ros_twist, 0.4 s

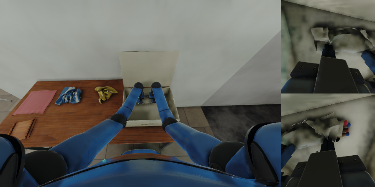R 592 -147 43, 1 0 -100, -1 -100 0, 4. L 592 -8 44, 1 0 -100, 0 -100 0, 3. Base. Camera 105 -3 832, 60 -2 -80, -4 -100 0

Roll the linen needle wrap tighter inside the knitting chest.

right_twist: {linear: {x: -0.053, y: 0.000, z: -0.001}, angular: {x: 0.00, y: 0.02, z: 0.00}}
right_gripper: {position: 0.002}
left_twist: {linear: {x: -0.051, y: 0.002, z: 0.001}, angular: {x: 0.00, y: 0.02, z: 0.00}}
left_gripper: {position: 0.003}
cmd_vel: {linear: {x: 0.000, y: 0.000}, angular: {z: 0.000}}
